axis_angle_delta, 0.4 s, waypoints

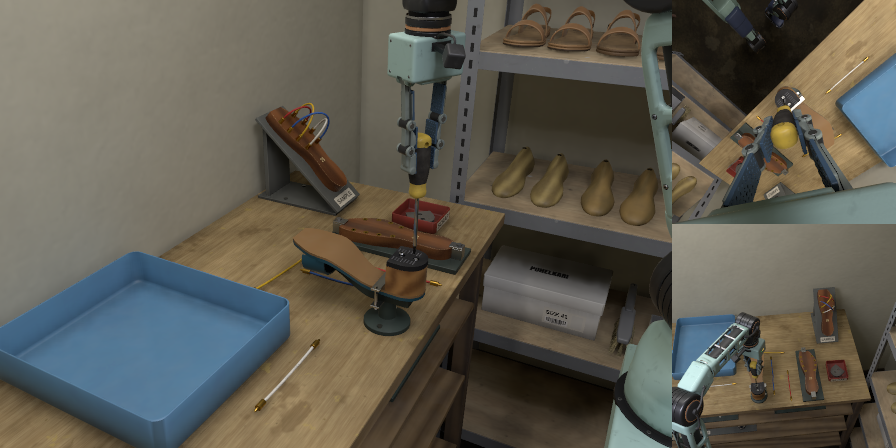R 436 -170 323, -1 0 -100, 47 88 -1, 30. Base. Camera 127 677 657, 42 -79 -45, -88 -47 0

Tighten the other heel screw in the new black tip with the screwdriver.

position: 1.1 0.0 0.0; rotation: 0.00 0.00 1.00 48.4; gripper: 2.1
